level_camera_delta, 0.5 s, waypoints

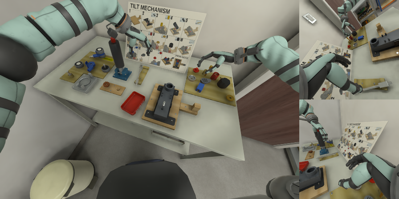R 263 313 377, -65 70 -27, -39 0 92, 41, tips 13 13 105, 20 66 105, 6 66 106. L -37 281 426, -1 100 0, -96 -1 -28, 65, tips 13 -1 105, 20 -78 106, 5 -78 105. Base. Head -6 42. Camera 441, 2 85 53, 100 -3 0

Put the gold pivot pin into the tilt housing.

R595523577496549524501t500500500i499500500m500500500 L500500500500500500501t500500500m500500500 E500500
